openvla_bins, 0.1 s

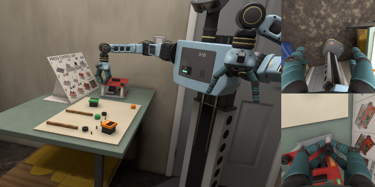R -253 -83 1361, -9 95 29, -94 -18 30, 13, tips 19 -15 132, 19 14 131, -19 14 131, -19 -14 131. L 283 -4 622, -9 95 28, -90 -20 39, 112, tips 19 66 131, 19 -66 131, -19 -66 131, -19 66 131. Base. Camera 1237, 9 -96 -28

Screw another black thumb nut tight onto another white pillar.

128 128 128 131 105 122 29 128 128 128 128 128 128 128 128 128 128 128 128 128 128 128 128 128 128 255 128 128 128 128 128 128 128 128 128 128 128 128 128 128 128
